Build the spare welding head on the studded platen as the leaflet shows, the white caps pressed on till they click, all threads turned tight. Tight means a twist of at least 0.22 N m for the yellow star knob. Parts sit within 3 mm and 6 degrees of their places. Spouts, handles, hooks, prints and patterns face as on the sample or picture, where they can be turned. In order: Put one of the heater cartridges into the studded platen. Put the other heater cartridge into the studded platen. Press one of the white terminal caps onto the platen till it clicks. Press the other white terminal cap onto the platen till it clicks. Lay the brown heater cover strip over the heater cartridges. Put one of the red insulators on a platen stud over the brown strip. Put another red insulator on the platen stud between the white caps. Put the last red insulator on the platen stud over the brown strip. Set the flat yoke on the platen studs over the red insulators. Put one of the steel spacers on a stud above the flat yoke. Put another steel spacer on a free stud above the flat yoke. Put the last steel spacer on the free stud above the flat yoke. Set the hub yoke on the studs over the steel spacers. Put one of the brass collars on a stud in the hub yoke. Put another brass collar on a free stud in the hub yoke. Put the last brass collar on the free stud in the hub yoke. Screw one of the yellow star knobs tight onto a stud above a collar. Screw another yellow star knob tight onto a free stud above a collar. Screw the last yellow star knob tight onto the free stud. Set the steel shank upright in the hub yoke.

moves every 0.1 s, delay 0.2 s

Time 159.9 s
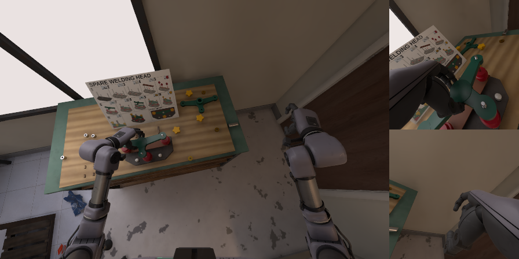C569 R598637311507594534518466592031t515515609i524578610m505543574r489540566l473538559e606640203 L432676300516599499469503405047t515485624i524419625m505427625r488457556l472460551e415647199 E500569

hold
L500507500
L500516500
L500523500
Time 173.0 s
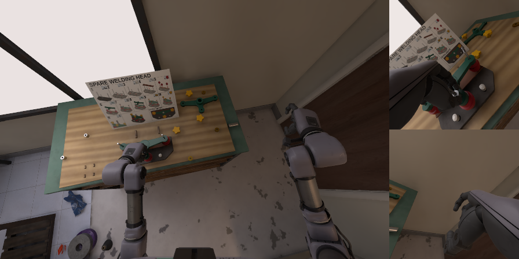C569 R598637311507594534518466592031t515515609i524578610m505543574r489540566l473538559e606640203 L439678285500600502495502400016t515470624i522440625m505438626r488458556l472460551e453651184 E500569

L470467517500497500500t500499500i500497500m500499500r500503507l500501505
L456478522499496500500t500501500i500497500m500498500r500501506l500501505
L451489522499495500500i500497500m500498499r500500504l500501504
L448497520500494500500r500500503l500501504
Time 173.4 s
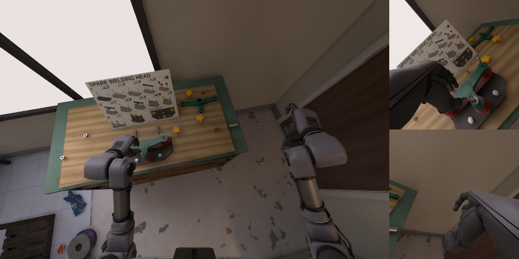C569 R598637311507594534518466592031t515515609i524578610m505543574r489540566l473538559e606639203 L429665291500600502499502400024t515473624i522434625m505434626r489460563l473461556e431651192 E500569

L447502518500493500500m500498500r500500502
L445506515500493500500
L446508513501493500500
L445510509501493500500
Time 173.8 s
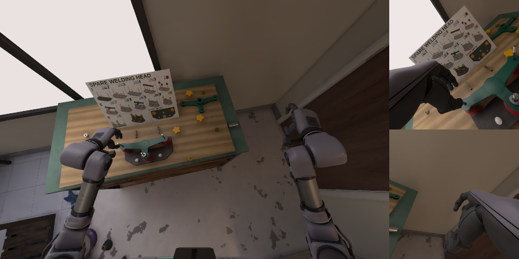C569 R598637311507594534518466592031t515515609i524578610m505543574r489540566l473538559e606639203 L407665298500600501508501400029t515475624i522431625m505431625r489460566l473462560e396636195 E500569

L446511507500493500500
L445513505500493501500
L444514504500493501500
L446515500500493501500
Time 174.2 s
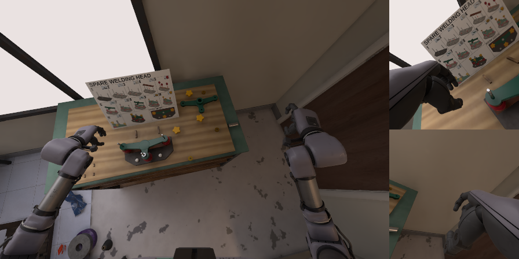C569 R598637311507594534518466592031t515515609i524578610m505543574r489540566l473538559e606639203 L385670301500600501517501402029t515475624i522431625m505431625r489460566l473462560e379619195 E500569

L446516498500493500500
L446517496500493500500
L447517494500493500500
L448518491500493501500
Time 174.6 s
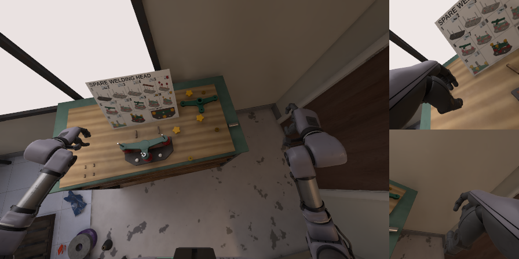C569 R598637311507594534518466592031t515515609i524578610m505543574r489540566l473538559e606640203 L362676301500600500527500404029t515475624i522431625m505431625r489460566l473462560e373612197 E500569

L448519489500493501500
L449520487500493501500
L449520485500493501500
L450520483500493501500
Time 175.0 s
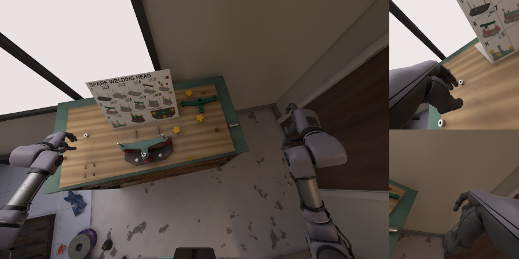C569 R598637311507594534518466592031t515515609i524578610m505543574r489540566l473538559e606640203 L341684297500600500536500407029t515475624i522431625m505431625r489460566l473462560e373612199 E500569

L452521481500494500500
L453523479500495500500
L458522479500496501500
L468522483
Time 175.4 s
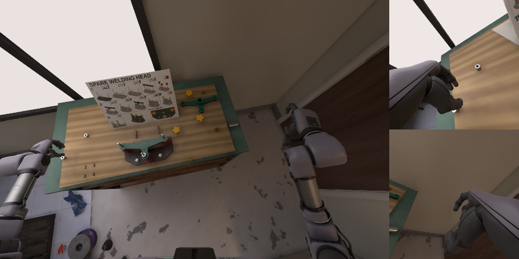C569 R598637311507594534518466592031t515515609i524578610m505543574r489540566l473538559e606640203 L321692289501600500544500410029t515475624i522431625m505431625r489460566l473462560e375615205 E500569

L480520489
L492512495
hold
hold
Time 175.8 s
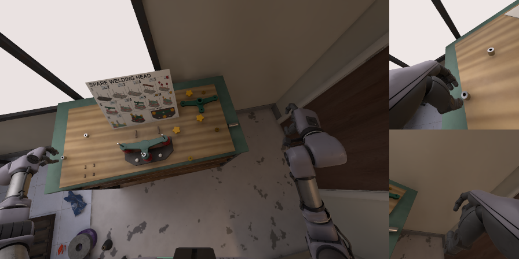C569 R598637311507594534518466592031t515515609i524578610m505543574r489540566l473538559e606640203 L312700284500600500546500411029t515475624i522431625m505431625r489460566l473462560e378618213 E500569

hold
L504503503
L507507504
L508514505
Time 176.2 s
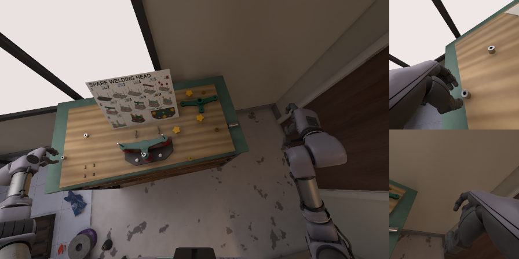C569 R598637311507594534518466592031t515515609i524578610m505543574r489540566l473538559e606640203 L312700284499600500546500411029t515475624i522431625m505431625r489460566l473462560e378618213 E500569

L506518504t500498500i500501500m500502500
L504516503t500494500i500504500m500505500
L501511501m500505500
Lt500495500i500504500m500505500
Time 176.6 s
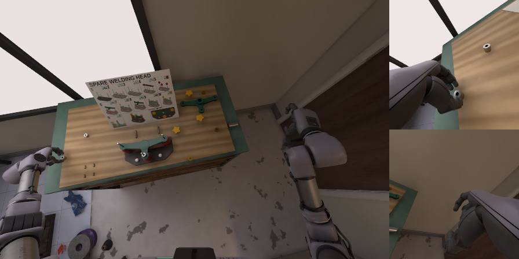C569 R598637311507594534518466592031t515515609i524578610m505543574r489540566l473538559e606640203 L315707286500600500546500411026t515473624i522432625m505433625r489460566l473462560e382622218 E500569

L500502500t500496500i500504500m500505500
Lt500496500i500504500m500505500
Lt500495500i500504500m500506500
L500500500t500500499i500504500m500500499
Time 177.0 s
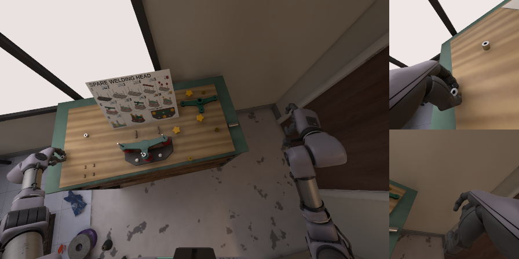C569 R598637311507594534518466592031t515515609i524578610m505543574r489540566l473538559e606640203 L315708286499600500546500411015t515468625i522437625m505438626r489460566l473462560e382622220 E500569

Lt500498499i500501500m500502499
Lt500492498i500502499m500504498r500500499l500500499
Lt501486496i500504498m500507497r500500497l500500497
Lt501488497m500506498
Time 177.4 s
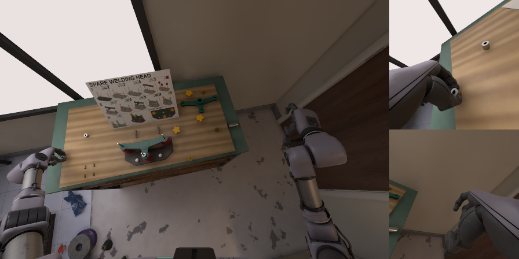C569 R598637311507594534518466592031t515515609i524578610m505543574r489540566l473538559e606640203 L315708285499600500546500411014t515468624i522439625m505440625r489460566l473462559e382622220 E500569

Lr500500497
L500499500t501490497r500500497l500500498
L501493501l500500498
L504486503r500500497l500500498
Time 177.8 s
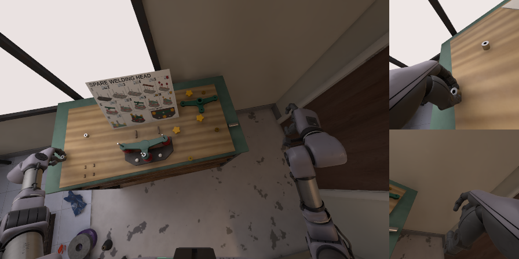C569 R598637311507594534518466592031t515515609i524578610m505543574r489540566l473538559e606640203 L315708286500600500546500411012t515466624i522439625m505440626r489460562l473462556e382622220 E500569

L516482511500501500500r500499497l500500498
L530481520500503500500
L542482525500507500500r500499497l500499498
L547482527500510500500t501489497i500505499m500507497r500499498l500499498
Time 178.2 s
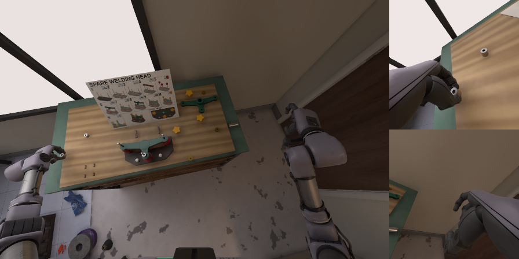C569 R598637311507594534518466592031t515515609i524578610m505543574r489540566l473538559e606640203 L321701290499600500544500410012t515466624i522439625m505440626r488459558l473462554e381622211 E500569

L549483525500513499500t501488496i500506498
L550483524501515499500t501486495i499507498m500508496r500499499l500499499
L550484522501516499500r500499499l500499499
L551485520500516499500
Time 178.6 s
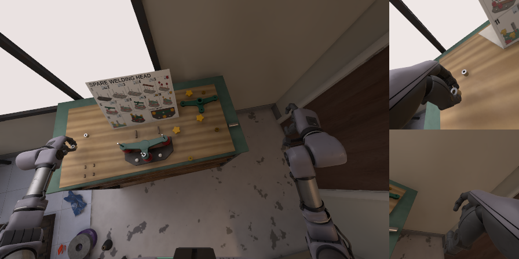C569 R598637311507594534518466592031t515515609i524578610m505543574r489540566l473538559e606640203 L340694300499600500528500404011t515466624i522439625m505440626r488458556l473461552e381623206 E500569

L552485519500516499500l500499499
L552484519500516500500
L552485516500516500500
L554485515500516499500t501489497i500505499m500506498
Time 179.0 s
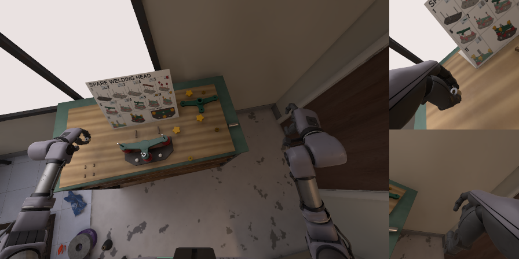C569 R598637311507594534518466592031t515515609i524578610m505543574r489540566l473538559e606640203 L361688308499600500507500400011t515466624i522439625m505440625r488457556l472460551e384626206 E500569

L553486512500516499500t500490497
L555485512501516499500t500489496i500506498
L555485510500516499500t501487496m500508497
L555486508500516499500t501489497m500507497
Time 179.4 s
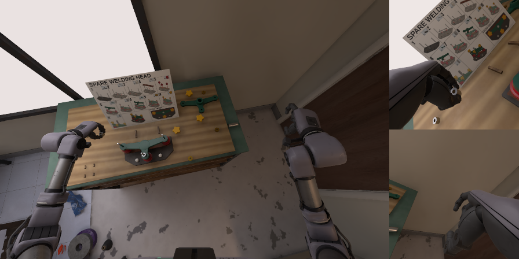C569 R598637311507594534518466592031t515515609i524578610m505543574r489540566l473538559e606640203 L383682313499600501484501401012t515466624i522439625m505440626r488457556l472460551e390631209 E500569

L555486507500516500500t501487496
L555486505500516500500t501486496m500508497
L557486502500516499500t501488496m500506497
L555487500500515499500t501487496m500507497
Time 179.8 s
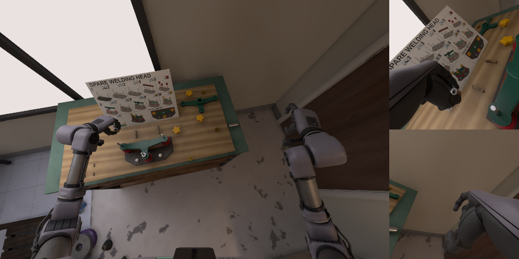C569 R598637311507594534518466592031t515515609i524578610m505543574r489540566l473538559e606640203 L406676316499600501462501407011t515466624i522440625m505440626r488457556l472460551e401640214 E500569

L556488498500516500500t501486496
L555488497500516500500t501488496
L556488495500516499500t501491498i500504499m500506498
L555489493500514499500t501489497i500505499
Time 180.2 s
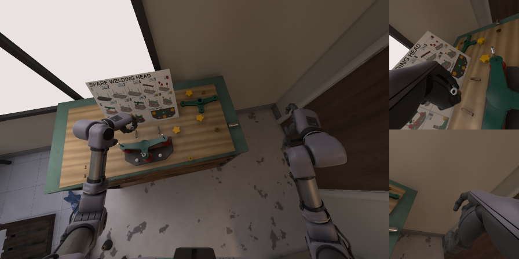C569 R598637311507594534518466592031t515515609i524578610m505543574r489540566l473538559e606640203 L429671316500600502442501418011t515466624i522439625m505440626r488457556l472460551e418647220 E500569

L555490490500512500500t501491498i500504499
L554492488499510500500t501490497
L548495487499507500500m500506497
L538499488499504500500
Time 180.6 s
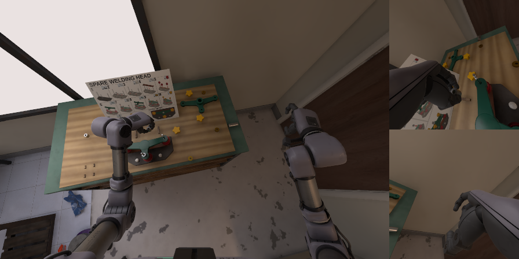C569 R598637311507594534518466592031t515515609i524578610m505543574r489540566l473538559e606640203 L451667312500600502429502430012t515466625i522439625m505440626r488457556l472460551e443651224 E500569

L522504492500502500500
L509508496
hold
L500502500
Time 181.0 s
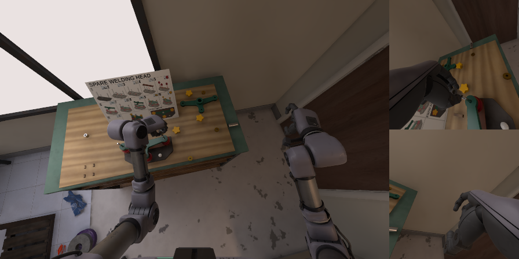C569 R598637311507594534518466592031t515515609i524578610m505543574r489540566l473538559e606640203 L462668308500600502426501432012t515466624i522439625m505440626r488457556l472460551e458651222 E500569

hold
hold
L499500499
L498500498
L498503498
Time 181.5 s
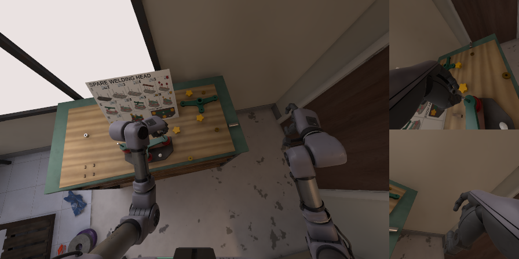C569 R598637311507594534518466592031t515515609i524578610m505543574r489540566l473538559e606640203 L462669308500600502426502432012t515466624i522439625m505440626r488457556l472460551e458651221 E500569

L499505499
L499505500
L499503500
L500502500
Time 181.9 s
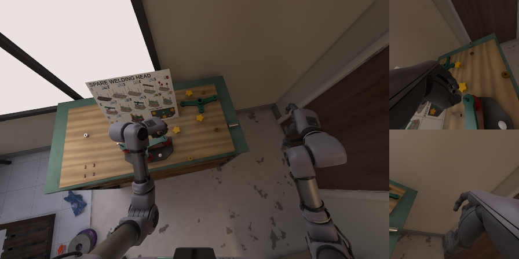C569 R598637311507594534518466592031t515515609i524578610m505543574r489540566l473538559e606640203 L462670308501600502426502432012t515466624i522439625m505440626r488457556l472460551e457652220 E500569

hold
hold
hold
L500504500
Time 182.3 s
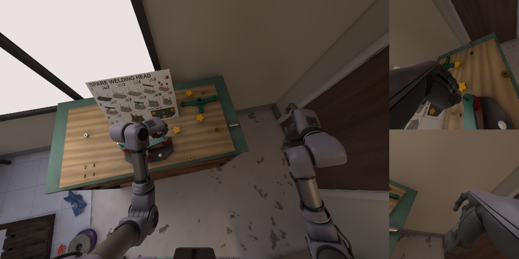C569 R598637311507594534518466592031t515515609i524578610m505543574r489540566l473538559e606640203 L462671308500600502426502432012t515466624i522439625m505440626r488457556l472460551e457652220 E500569

L500509500
L500511500
L500509500
L500506500
L499506500
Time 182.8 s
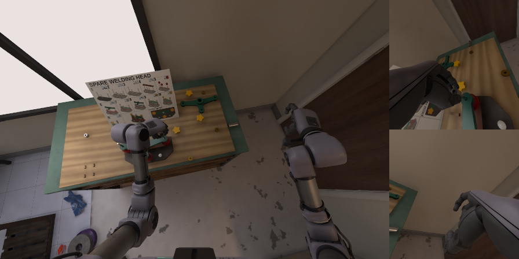C569 R598637311507594534518466592031t515515609i524578610m505543574r489540566l473538559e606640203 L462674308501600502426501432012t515466624i522439625m505440626r488457556l472460551e456652219 E500569

L500505500
L500504500
hold
hold
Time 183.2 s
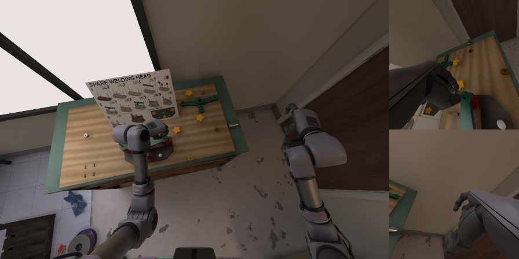C569 R598637311507594534518466592031t515515609i524578610m505543574r489540566l473538559e606640203 L462676308500600502426501432012t515466624i522439625m505440625r488457556l472460551e456652218 E500569

hold
L500510500
L500519500
L500521500
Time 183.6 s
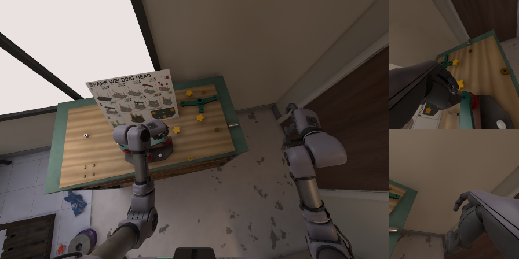C569 R598637311507594534518466592031t515515609i524578610m505543574r489540566l473538559e606640203 L462677308500600502426502432012t515466624i522439625m505440625r488457556l472460551e456652218 E500569

L500514500
L500507500
hold
hold
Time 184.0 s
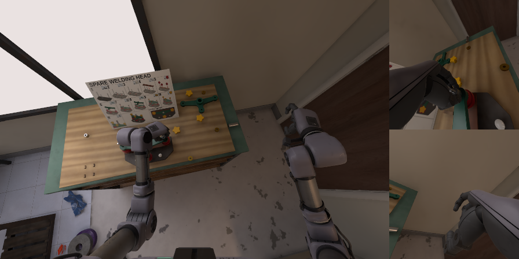C569 R598637311507594534518466592031t515515609i524578610m505543574r489540566l473538559e606640203 L462684308500600502426501432012t515466624i522439625m505440625r488457556l472460551e455653216 E500569

Lt500493498m500504499
Lt500498500i500501500m500501500
Lt500501500i500499500m500499500
hold
L500494500i500499500
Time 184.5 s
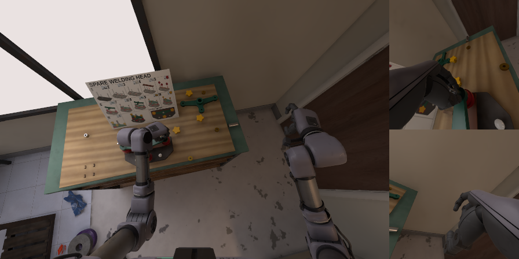C569 R598637311507594534518466592031t515515609i524578610m505543574r489540566l473538559e606640203 L462684308500600502426502432014t515468625i522439625m505439626r488457556l472460551e455653216 E500569

L500486500t500501500i500499500m500499500
L500472501t500503500i500497500m500497500
L498462501t500507500i501493500m500493500r500501503l500501502
L490462504500499500500t500505500i500495500m500494500r500501505l500501504
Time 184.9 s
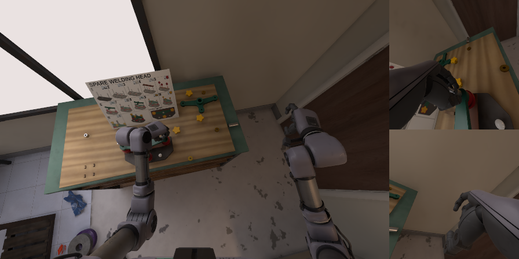C569 R598637311507594534518466592031t515515609i524578610m505543574r489540566l473538559e606640203 L462678308500600502426502433017t515469625i522437625m505438626r488457556l472460551e456652217 E500569

L478471508499498500500i500498500m500497500r500501505l500501504
L465488513499495500500r500501506l500501505
L455504517499491500500r500501505l500501504
L451516518499489500500t500501500i500499500m500499500r500501504l500501504
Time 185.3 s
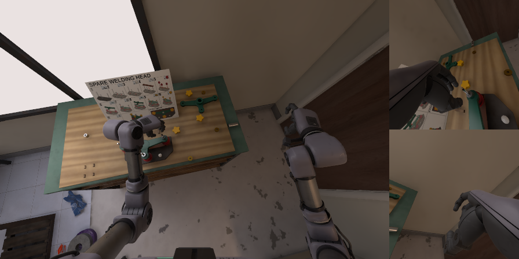C569 R598637311507594534518466592031t515515609i524578610m505543574r489540566l473538559e606639203 L454666311500600502429501430027t515474625i522432625m505432626r488459561l473461555e446651223 E500569

L451518518500489500500
L452519518501489500500
L453519518501489500500r500500501
L452521518500488500500
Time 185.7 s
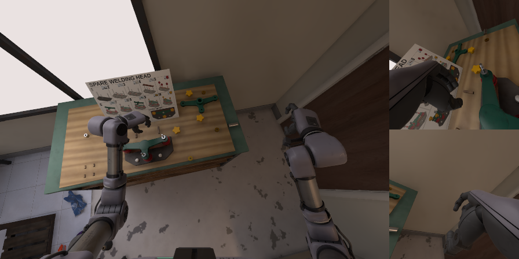C569 R598637311507594534518466592031t515515609i524578610m505543574r489540566l473538559e606639203 L434673318500600501440501420028t515475625i522432625m505432626r489460565l473462559e425648224 E500569

L452521518500488500500
L454521517500490501500
L457520516500491501500
L466516513501494501500
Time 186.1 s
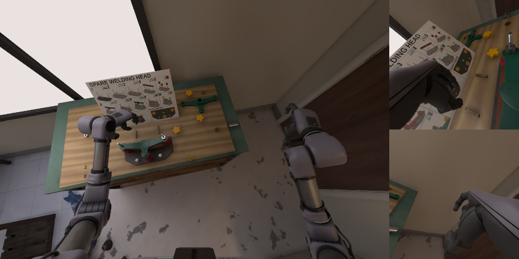C569 R598637311507594534518466592031t515515609i524578610m505543574r489540566l473538559e606640203 L415682325500600500453500412028t515475625i522431625m505431626r489460566l473462559e414644226 E500569

L477511509
L488506504
hold
hold
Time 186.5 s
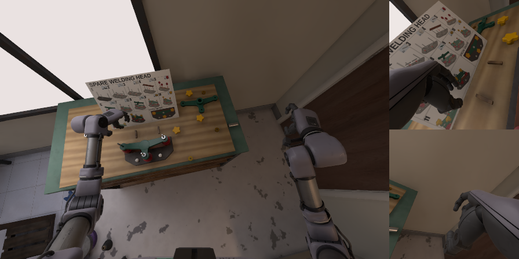C569 R598637311507594534518466592031t515515609i524578610m505543574r489540566l473538559e606640203 L404686329500600500458500409028t515475625i522431625m505431626r489460566l473462559e410641230 E500569

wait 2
B501501501
B504506511
B510514528
B515524546
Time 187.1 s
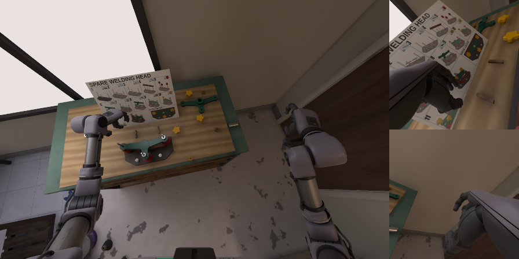C569 R598637312507594534518466592031t515515609i524578610m505543574r489540566l473538559e605640204 L403686329500600501458501409028t515475625i522431625m505431626r489460566l473462559e409641229 E500569

L497499502 B519530557
B520531558
B517525549
B512517534
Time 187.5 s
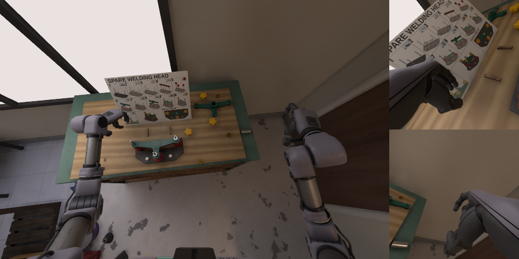C569 R590636319506594534515466593031t515515609i524578610m505543574r489540566l473538559e601639214 L395686330499600501461501408028t515475625i522431625m505431626r489460566l473462559e403640229 E500569

hold
hold
hold
hold
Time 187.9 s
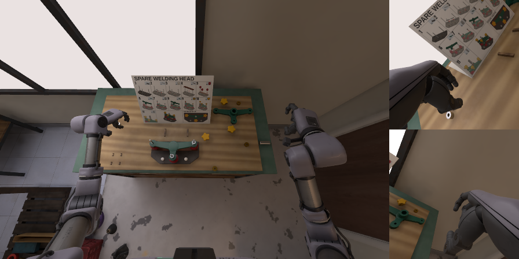C568 R596633317507594534518466592031t515515609i524578610m505543574r489540566l473538559e605636208 L402682335500600501458501409028t515475625i522431625m505431626r489460566l473462559e409637235 E500569

hold
hold
hold
hold
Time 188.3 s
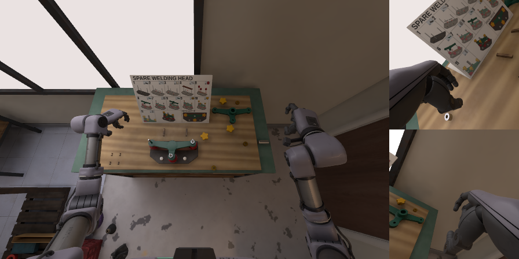C569 R597636312508594534520466592031t515515609i524578610m505543574r489540566l473538559e604639203 L403686333500600501457501410028t515475625i522431625m505431626r489460566l473462559e408641233 E500569

L492502503500499500500t500499500i500501500m500501500
L483504506500498500500t500501500i500499500m500500499
L469508512500495500500
L460512516500492500500t500501500i500499500m500499500
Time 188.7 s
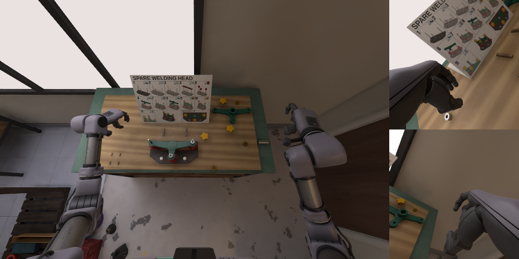C569 R597636312508594533520466592031t515515609i524578610m505543574r489540566l473538559e604639203 L402687334500600501457500410028t515474625i522432625m505432626r489460566l473462559e407640235 E500569

L455518518500490500500
L456522517500490500500
L468524512500493500500
L483522507500496500500
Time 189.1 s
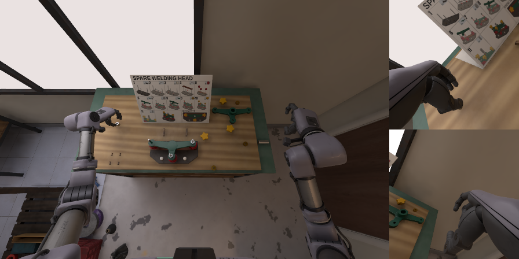C569 R597636312508594534520466592031t515515609i524578610m505543574r489540566l473538559e604639203 L386693340500600500468500405030t515475625i522431625m505431625r489460566l473462559e405633245 E500569

L495515502
L499507501500499501500
L499501500
hold
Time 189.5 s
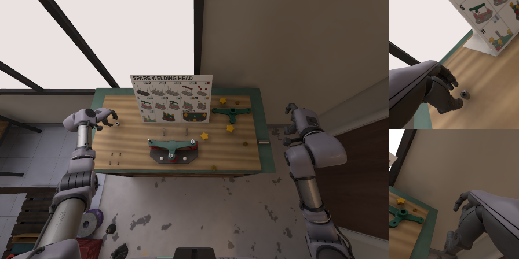C569 R597636312508594534520466592031t515515609i524578610m505543574r489540566l473538559e604639203 L379700343501600500473500404030t515475625i522431625m505431626r489460566l473462559e406630251 E500569

hold
L504503499
L507507499
L508514498
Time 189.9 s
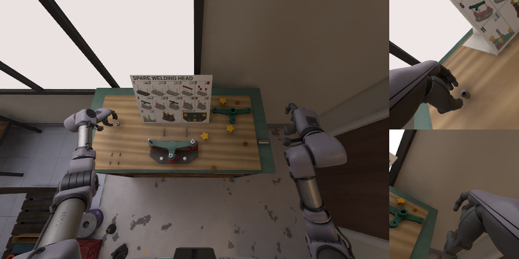C569 R597636312508594534520466592031t515515609i524578610m505543574r489540566l473538559e604639203 L379700343500600500473500404030t515475625i522431625m505431626r489460566l473462559e406630251 E500569

L507517498t500497500i500502500m500502500
L504515499t500494500i500505500m500506500
L502510500t500494500i500505500
L500505500t500494500i499505500m500506500
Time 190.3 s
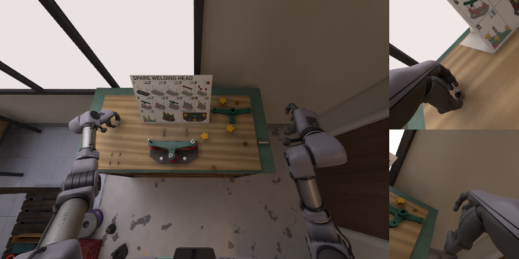C569 R597636312508594534520466592031t515515609i524578610m505543574r489540566l473538559e604639203 L382705342500600500473500404027t515474625i522432625m505432626r489460566l473462559e409631252 E500569

Lt500495500i499505500m500506500
Lt500495500i499505500m500506500
Lt500500499i499506500m500501500
Lt500496499i500502500m500502499
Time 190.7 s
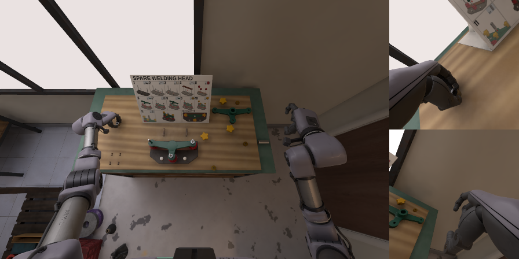C569 R597636312508594534520466592031t515515609i524578610m505543574r489540566l473538559e604639203 L382707342500600500473500404015t515468625i522438626m505439626r489460566l473462559e409631253 E500569

Lt501490497i500503499m500504498r500500499l500500499
Lt501486496i500503498m500506497r500500497l500500497
Li500504498
Lt501489497i500506498m500507497r500500497
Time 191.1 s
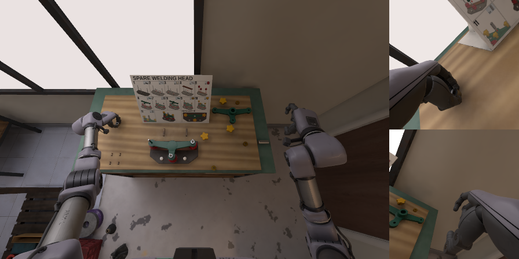C569 R597636312508594534520466592031t515515609i524578610m505543574r489540566l473538559e604639203 L382707342500600500473500404013t515467625i522440626m505440626r489460566l473462559e409631253 E500569

Lr500500497l500500498
Ll500500498
Rt500499503i500503505m500500504 Lr500500497l500500498
Rt500492511i501512513m500505523 Lm500506498r500499497l500499498
